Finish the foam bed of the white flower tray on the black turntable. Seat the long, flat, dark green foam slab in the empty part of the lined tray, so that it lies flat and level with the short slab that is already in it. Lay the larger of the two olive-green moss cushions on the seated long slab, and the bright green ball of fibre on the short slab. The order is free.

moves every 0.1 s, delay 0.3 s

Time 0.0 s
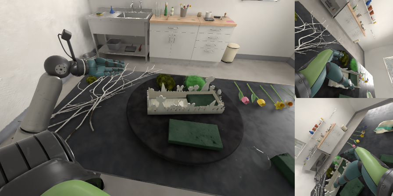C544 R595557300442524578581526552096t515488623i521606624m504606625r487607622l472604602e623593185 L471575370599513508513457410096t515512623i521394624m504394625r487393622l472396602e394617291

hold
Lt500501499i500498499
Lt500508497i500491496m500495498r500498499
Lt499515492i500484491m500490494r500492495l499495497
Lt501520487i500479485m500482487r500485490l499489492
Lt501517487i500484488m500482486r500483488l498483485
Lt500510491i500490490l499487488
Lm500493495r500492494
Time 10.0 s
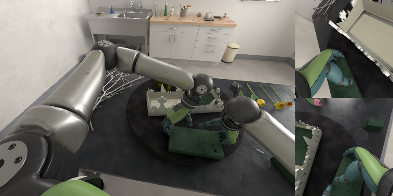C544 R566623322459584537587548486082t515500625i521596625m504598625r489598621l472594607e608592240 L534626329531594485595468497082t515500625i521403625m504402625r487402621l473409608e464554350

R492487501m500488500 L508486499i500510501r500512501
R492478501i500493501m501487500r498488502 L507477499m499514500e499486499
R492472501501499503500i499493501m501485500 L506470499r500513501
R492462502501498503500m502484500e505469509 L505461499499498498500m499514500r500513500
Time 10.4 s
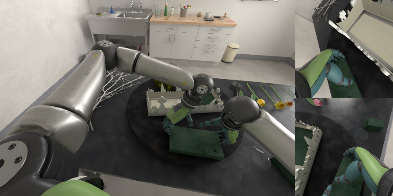C544 R566622322459584537587548486083t515500625i521596625m503599625r487599621l472595607e608591240 L534625329531594485595468497080t515500625i522405625m504403625r488403621l473408608e464554350

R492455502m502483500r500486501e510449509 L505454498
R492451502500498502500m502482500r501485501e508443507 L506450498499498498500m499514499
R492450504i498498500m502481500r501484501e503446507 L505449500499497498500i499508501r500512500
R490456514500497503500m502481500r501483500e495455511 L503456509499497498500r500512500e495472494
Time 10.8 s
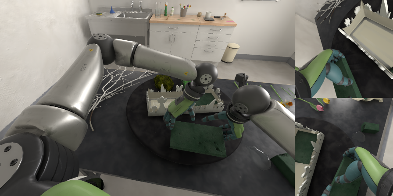C544 R566611322459583537586549487080t515500625i522591626m503599625r485600622l472595607e610584242 L534614329532594486594467497079t515500625i522407625m504405626r487405622l473408608e462548349

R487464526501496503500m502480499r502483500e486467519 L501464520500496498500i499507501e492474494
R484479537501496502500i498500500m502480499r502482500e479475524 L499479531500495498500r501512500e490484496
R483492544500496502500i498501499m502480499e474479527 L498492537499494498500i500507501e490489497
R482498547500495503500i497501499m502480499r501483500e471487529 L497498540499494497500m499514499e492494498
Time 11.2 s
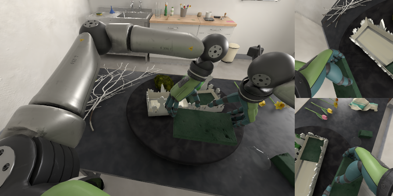C544 R566591324458583536587549489079t515500625i522591626m503597625r486598622l472595607e612561245 L533594331532594486595468500078t515500625i521408625m504406625r487406622l473408608e460538348

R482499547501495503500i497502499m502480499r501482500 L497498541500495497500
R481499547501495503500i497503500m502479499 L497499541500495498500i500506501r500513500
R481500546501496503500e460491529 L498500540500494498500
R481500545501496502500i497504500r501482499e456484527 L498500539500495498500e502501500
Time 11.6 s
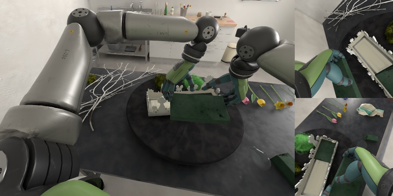C544 R563586341456584533587548494078t515500625i522590625m504596625r487596621l472595607e602552255 L530589346533594488594467506078t515500625i521408626m504406625r488406621l473408608e456533346

R481499542501496502500r501482499e453484525 L499499535500495497500r501513500e504494498
R482498532501497503500m500481499e458491520 L501498527500496497500e505494498
R484498521501498503500i501499500 L503498518500497498500e505498499
R486499511i502499500r500485500 L505498509
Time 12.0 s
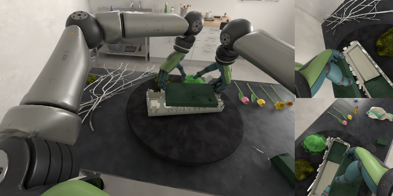C544 R560587361454583530587549499079t515500625i520594625m505593625r488594621l472595607e587548267 L526590364533594490594468511078t515500625i521407626m504406625r487406621l473408608e455534347

R486500504500499502500m500483499 Li499505500m500515498
Rm499483499r499486500
R487500500500499503500
hold
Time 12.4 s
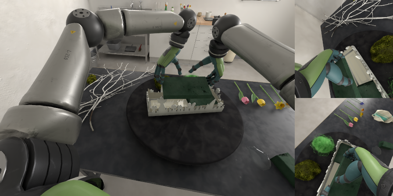C544 R559586371453583529587549502078t515500625i520593625m505592625r488592621l472595607e574546272 L524590373534594491594468514078t515500625i521408626m504406625r488406621l473408608e456533346

R488500499m500484499r500487501 L508498497
R488499494500499503500m500484499 L508498491500498497500i500504501r500514500
R489500486500498503500 L508498482500497497500
R489500475500497503500 L509498470500497498500
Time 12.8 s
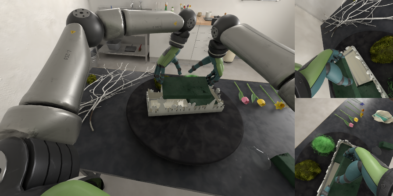C544 R558586371453583529588548503078t515500625i521593625m504592625r488592621l472595607e574546272 L524590373534594491594468514078t515500625i521408625m504406625r488406621l473408608e456533346

R491500466500497503500m499484500 L510498461499496498500i500504500m499514499
R492500459499496503500r499487500 L510498454499495497500
R491501456499495504500m499484500e537500474 L509499451499495497500i500504500
R491503456499495504500 L509501450500495498500
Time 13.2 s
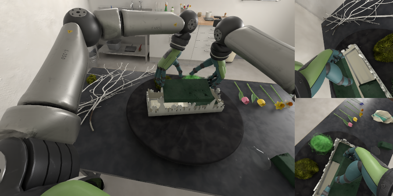C544 R559587365453584529588548504078t515500625i521593625m505593625r488593622l472595607e583546268 L525590366534594492593468516078t515500625i521407626m504407625r487406621l473408608e454532346

R492506458499495503500m500484499 L510505453500495498500i500503501r501514500e503494498
R491518469 L509516466499496498500m499515500e505500500
R490531480 L508529480e506508503
R490539491r501486499 L507538491
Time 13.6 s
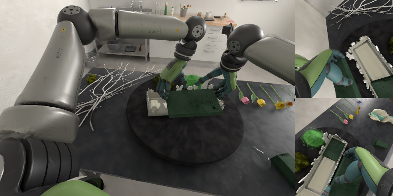C544 R560587347451583526587548509079t515500625i521593625m504593625r487594622l472595607e599546257 L526591347535594494592467521078t515500625i521407625m504406625r487406621l473408608e451531346

R490542496 L507540497i500504500
R489541499500499503500 L507539500
R489539499e499520502 L507538501
R489532499e498515502 L507531501500498497500
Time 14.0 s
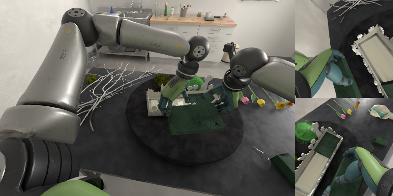C544 R560599338451584524587548511079t515500625i521593625m504593625r487594622l472595607e606552251 L527602336534594495592468523078t515500625i521407626m504406625r488406621l473407608e453534346

R489524499r500486500 L507522500
R489518499 L506516500
R489514499 L507512501
R489512499 L507510501m499516499r501514500
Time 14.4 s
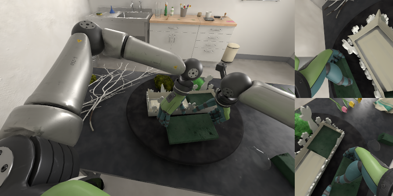C544 R560615338451583525587548512079t515500625i521593625m504593625r488594621l472595607e607560251 L527618336534594494592468523078t515500625i521407625m504406625r488406621l473407608e455541348

R490510499 L507509501
R494505500m501484499 L503505501
R499501500 L499501500i499503500r500513501
R504500500r500488501 L495500500r500511501
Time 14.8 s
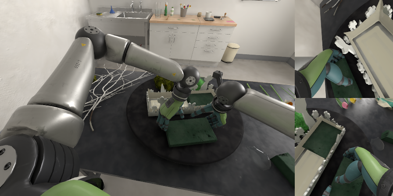C544 R560622338451584524587548512079t515500625i521593625m504594625r488594621l472595607e607564251 L527625336534594494592468523078t515500625i521407625m504407625r488407621l473407608e456544349

R507499499r500490501 L492500499i500499500m500511499r500508501
R507496494500501502500m500491499r500494501 L493498495m501507499r500505501e492496499
R505494488500502502500m500496499r500498500 L495497490500500499500i501497500m501503499r500502501
R504492483500502501500m500500499r500502500 L499495486500501500500i500497500m500499500r500498500
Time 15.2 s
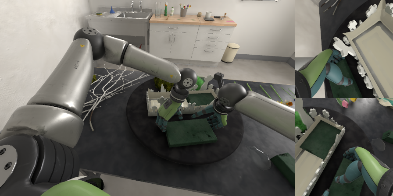C544 R562623338450583524586549512076t515500625i521593625m504588626r488588622l472595607e607565250 L525626336535593494591467523073t515500625i520411625m503413625r487413622l473407608e454545349

R502493482500502500500m500503500r500504500 L502494485500502500500m500496500r500496500
R502494484500502500500m499505501r500506500 L503495486500502500500i500498500m500494501r500493499
R502495487499502500500m499506501r500508499e506494492 L502496489m500494500r500492499
R501497493m500507500e503494496 L501498494m500494500
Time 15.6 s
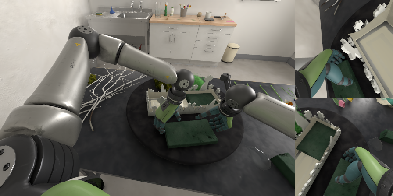C544 R565621332449582525586550510073t515500625i521593625m505583624r488584622l472595607e612564245 L523625331536593494591466522072t515500625i521408626m504417625r488416623l473407608e452543349

Rm500506500r500504499 Lm500495500r500496500
R500500500r500502500 Lr500498500
Rm500502500
R500501500 L500501499
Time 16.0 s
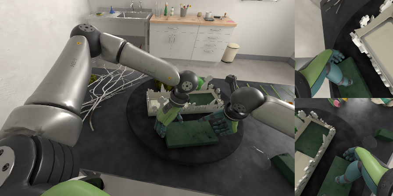C544 R565619328450582526586550508076t515500625i521593625m504589625r488592622l472595607e614562243 L523623328536593494592466521076t515500625i521407626m504410625r488408622l473407608e453542349

R500506500500499500500 L499505497
R499511499 L499509495500499500500
R493510499501499500500 L505507497
R488504498 L512503500
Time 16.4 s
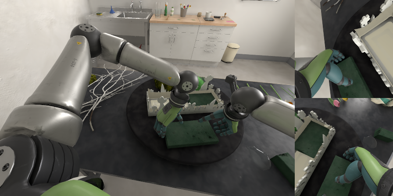C544 R565619328450582526586550508078t515500625i521593625m504593625r488594622l472595607e614562243 L524623327536593494592466521078t515500625i521407626m504407625r488406622l473407608e454542349

R485501498 L515502501i500501500
R485501499 L514502501
R487502499r499496501 L511502501r500503500
Ri500496501m500493501r499493501l500499501 Li500506501m500506501r500506501
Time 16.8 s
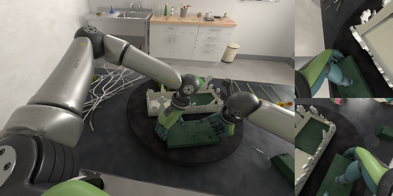C544 R563623328449582526586550509079t515500625i521593625m504595625r488595621l472595607e613564243 L525626326536593494592466522079t515500625i521405625m504406625r488406622l473407608e456543349

Ri500495501m499491501r499491501 Li500507501m500508501r499508501
Ri500494501m499490501r499490501 Li500508501m500509501r499509501
R492501499i499494501m499489501r499489501 L506501500i500509501m499510501
R492495499i499494501m500489501r499489501 L506495501i500509501m499511501r500510501
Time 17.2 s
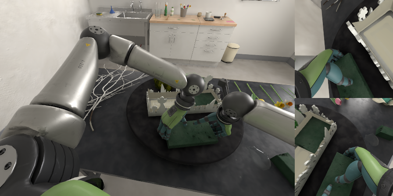C544 R561622327451583526587548509084t515500625i521597625m504599625r488600621l472596607e612564245 L528626326534594494592468521083t515500625i521402625m504401625r488401621l473407608e460544349

R492487499i500493501m500488501r499489501 L506487501i500509502m499511501
R492478500i500493501m500488500r500488501 L506478501i500510501m500512500r500511501
R492472500m500487500r500488501e499485502 L506471501i500510501m500513500e496484497
R492464499r500487501e499480502 L506462501i500510501r500511501
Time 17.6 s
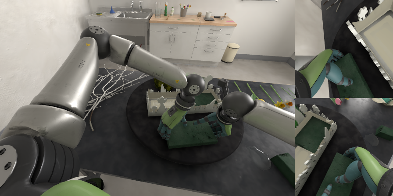C544 R561622327451583526587548509082t515500625i521596625m504598625r487598621l472594607e612564244 L528625326534594493592468521082t515500625i521403625m504402625r487402621l473407608e460543349

R492457499i500493501m500487500l500501499e498478502 L506455501i500510501m500513500r500511501
R491453499m500486500r500487501l500502499e497477502 L506451501i500510501m500513500r500512501
R491453501499500503500i500493500r500486501e495477503 L506451503i500510501m500513500
R490458509m500486499e490479509 L505456511i500510501m499514500
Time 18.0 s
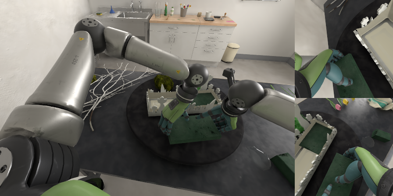C544 R561610327451583526587548509081t515500625i521594625m504596625r487597621l472594608e612557244 L528614326534594494592468521080t515500625i521405625m504404625r488404621l473407608e457538348

R489464520i500494500 L505462522r499512500
R488478531m500486499r500486501 L504476533i500510501
R487491539 L503490540m500514500r500512500
R486498543500500502500 L503497545501500497500
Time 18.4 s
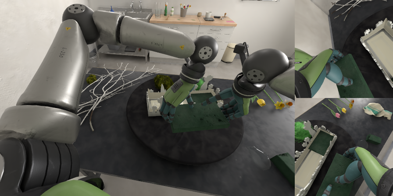C544 R561589330451583526587549509079t515500625i521593625m504595625r487595621l473593608e609546247 L528593329534594494592468521079t515500625i521406625m504405625r488405622l473407608e453529345

R485500544i500495501 L502499546m500514499r500512500
R485500542 L503499544
R485501542501500503500m500486500r500486500 L503499544i499509500m500514499
R485501541i500495501 L503500542501499498500r500512501e508501501
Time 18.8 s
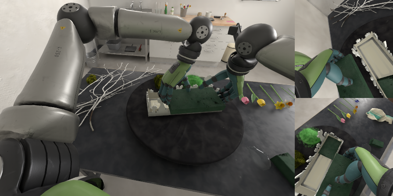C544 R560585344451583525587549508079t515500625i521592625m504594625r487595622l473593608e601545255 L527589344535594493592467520079t515500625i521407626m504406625r487406621l473407608e452530345

R485501538500501503500 L504499538
R486500528i500496500m499485499 L505498529
R486500519 L505499521
R486500510r500486500 L506498510
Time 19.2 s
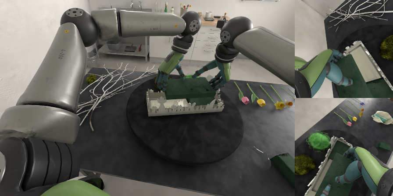C544 R559586364451583526587549508079t515500625i521593626m504594625r488594622l473593608e581546269 L525590364534594493592468520078t515500625i521408625m504406625r488406621l473407608e454532346

Li500507501
Rm500485499
hold
R487501500i500497501 L507499499i500507501m499514500
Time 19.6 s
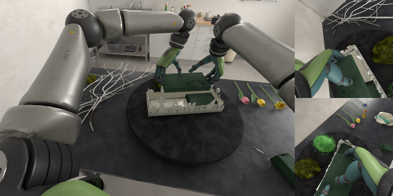C544 R558586371451583526587549507078t515500625i521592625m504594625r487594621l473593608e573546273 L524590372535594493592467520078t515500625i521408625m504406625r488406622l473407608e455533346

R485506501500498503500 L505504499
R484512502501497503500 L503510499501497498500
R484517501504498503500i500497500 L504514498504497498500i500507500m500514499
R486520498507499503500e522510492 L506516496507498498500i500506500
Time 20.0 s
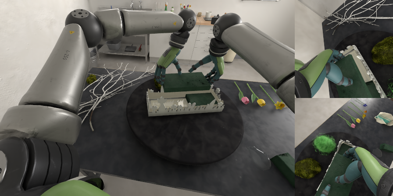C544 R558586371452583527587548507078t515500625i521592625m504594625r487594621l473593608e573546273 L524590372535594493592467520078t515500625i521408626m504406625r488406622l473407608e455533346

R488524495509499504500i500498500 L507520495510499498500
R488527495510499504500r500486501 L507524496511499498500
R487527495510499504500 L507524496510499498500m500514499
R487524495510499503500m501485500 L507522496510499498500
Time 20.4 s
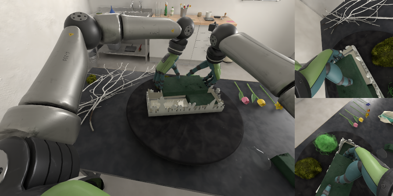C544 R557593371451581532587548513078t515500625i521592625m504594625r487594621l473593608e582551270 L523597371534594501592466519078t515500625i521407625m504406625r488406622l473407608e452536347

R487520496507499503500 L507518497508499498500
R487517497504499503500i500499500 L507514498505499497500
R487514498m500485499 L507512499i500505501
R487512499499499503500 L507510499499499497500e505502501
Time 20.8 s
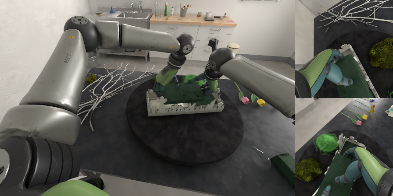C544 R557603370451576542587546519078t515500625i521593625m504594625r487594622l473594608e590557266 L523607370534593513593465514078t515500625i521407625m504407625r488406622l473407608e452538348

R487509500496499503500 L507507500496499497500
R487506501493499503500r500486500 L508504501494499497500
R487504502491499502500 L507503502491499497500
R487505502490500502500 L507504502490500496500r499512500
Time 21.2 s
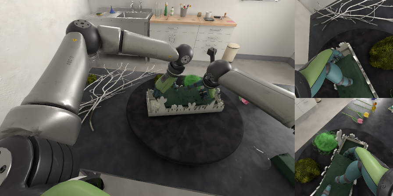C544 R557610369451576543587545520079t515500625i521593625m504594625r487594622l473594608e591561265 L523614369534593515592464514078t515500625i521407626m504407625r488406622l473407608e452540348

R486506503489500500500l500501500 L507507503490500494500i499505500
R485506503489500499500 L506509503490499493500
R483504503493499497500 L505509503493499491500r500511500
R483501503497499495500 L506507503497499489500i500504500
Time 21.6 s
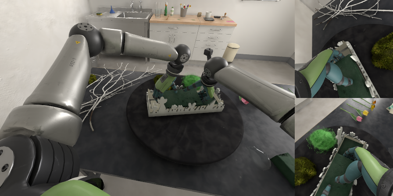C544 R557612370452580535587547514078t515500625i521593625m504594625r487594622l473594607e586561268 L523616369535594504592465517078t515500625i521407626m504407625r487406622l473407608e453542349

R484499502499500495500e484493506 L506504502500499490500
R484500501500500497500i500499500 L506502502501499492500
R486504500m500485498 L507502501501499494500
R487507500500500501500r501486500 L508504500
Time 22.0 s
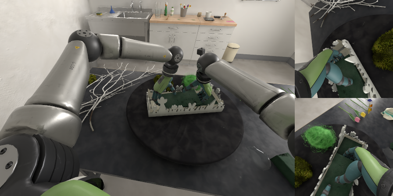C544 R557614371459587526591540510078t515500625i521593625m504594625r487594622l473595607e576560273 L523621370543590494589459521078t515500625i521407625m504406625r487406622l473407608e449547349

R487506500
Ri501500500 Lm500514499
Rr500487500 L509500501i501503501
hold
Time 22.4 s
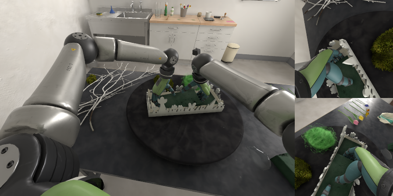C544 R556615371464589527593535509078t515500625i521593625m504593625r488594622l473595607e573559274 L522624371548588495587454520078t515500625i521408625m504407625r487407621l473407608e446548349

R488502500 L508500500
R491502500i499500501m499485500 L505500500
R494500500 L501500500i500502500m500513499
R497499501i499500500 L497499500r501509501
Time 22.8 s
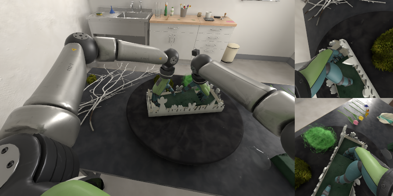C544 R556615371465590527593534509078t515500625i522593625m504593625r488594621l473595607e573559274 L522624371547588495587455521077t515500625i521408625m504407625r487407621l473407608e446548350

R499498501m500487499r500489500 L495499500i501499500
R501498501m500490499r500492500 L494498500i501497500m500509500
R502498501m500494499r500496500 L494497499m500507500r500504500
R501499500m500497500r500499500 L496489500i500495500m500504500r500502500
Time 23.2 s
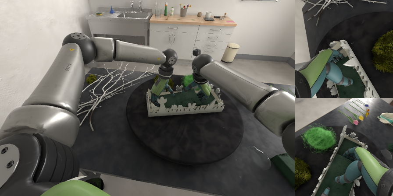C544 R557615371464589526593535510076t515500625i521593626m504589626r488589622l473595607e574559274 L521624370548588495586454520074t515500625i521411626m504410625r487410622l473407608e444548349

R499499500m501500500r500501500 L499479500i500496500m500502500r499499500
R493499499m500502500r500502500 L501469500m500500499r499498500
R486499499m500503500r500504500 L501461500i499500500m500500499r500495500e497484497
R481500499m500504500r500505500 L499456500m500494500r500494499e497481496
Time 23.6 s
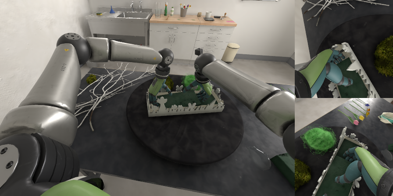C544 R558615372462589526593536510074t515500625i521593626m504584625r488585622l473595607e574559274 L518622370549587495586453521074t515500625i522408626m504414625r488413622l473407608e441548349

R480500498m500503500r500504500 L497452501m500493501e496481495
R482499498m500502500r500503500 L488455504500497500500
R483499499m500502500r500502500 L477461508500494500500m500497500r500499500
R485500499r500502500 L465476512500492499500
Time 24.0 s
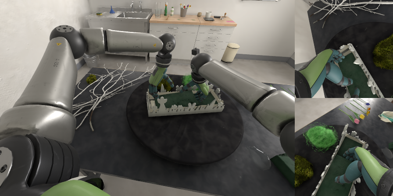C544 R553615371462589526592537510076t515500625i521593626m504589625r487590622l473595607e572559274 L518606370550587496585452521075t515500625i521406626m504412625r488409622l473407608e439542347

R487500499 L459488514501490499500
R489500499 L465495511501491500500
R491500499 L476497508501494500500
R495500500 L488499504
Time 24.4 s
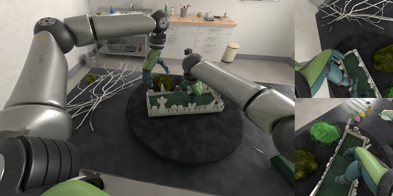C544 R546614371462589526593537510079t515500625i521593626m504594625r487594622l473595607e570559275 L509590374551586500583452528078t515500625i521406626m504407625r487406621l473407608e431538344

R499499500r500499500 L497500501500499500500
R502494500
R504487500
R503483500
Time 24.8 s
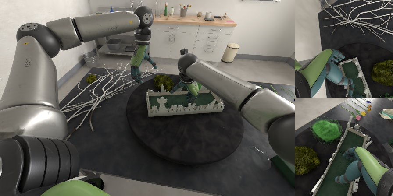C544 R542614370462589526592537509078t515500625i521593626m504593625r487594622l473595607e568559276 L498589378551586505580451535078t515500625i521406626m504406625r487406621l473407608e422540342

R502481500
R502476500
R503469500
R503464500
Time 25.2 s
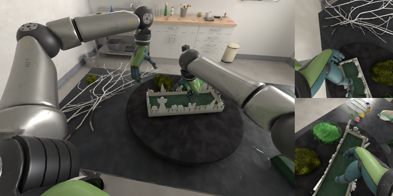C544 R543610370462589526593537509078t515500625i521593626m504593625r487594622l473595607e568556276 L498589378551586506580451535078t515500625i521406626m504406625r487406621l473407608e422540342

R503462500
R502468500
R501479501
R500490501
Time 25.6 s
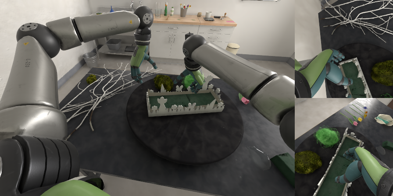C544 R544597370462589526592537509078t515500625i521593626m504593625r487594622l473595607e568550275 L498589378551586505580451535078t515500625i521406626m504406625r487406621l473407608e422540342

R500497500
hold
R501500500
hold
